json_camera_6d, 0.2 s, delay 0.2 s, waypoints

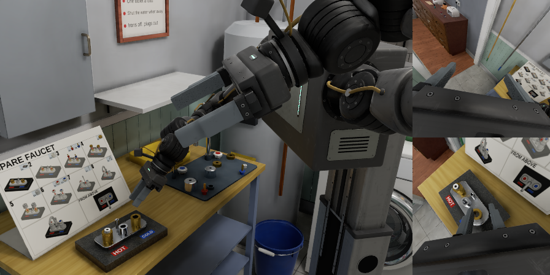R -228 198 1211, -60 80 5, -39 -35 85, 34. L -27 -27 469, -88 46 9, -12 -41 91, 110. Base. Camera 758, 2 -93 -37
{"right": {"position": [-0.228, 0.198, 1.211], "rotation": [-0.693, -0.497, -0.523, -0.393, -0.347, 0.851], "gripper": 0.034}, "left": {"position": [-0.027, -0.027, 0.469], "rotation": [-0.455, -0.788, -0.415, -0.122, -0.407, 0.905], "gripper": 0.110}, "base": [0.000, 0.000, 0.000]}

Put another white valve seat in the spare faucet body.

{"right": {"position": [-0.143, 0.153, 1.334], "rotation": [-0.744, -0.538, -0.396, -0.222, -0.360, 0.906], "gripper": 0.034}, "left": {"position": [-0.027, -0.027, 0.469], "rotation": [-0.455, -0.788, -0.415, -0.123, -0.406, 0.905], "gripper": 0.110}, "base": [0.001, 0.000, -0.001]}
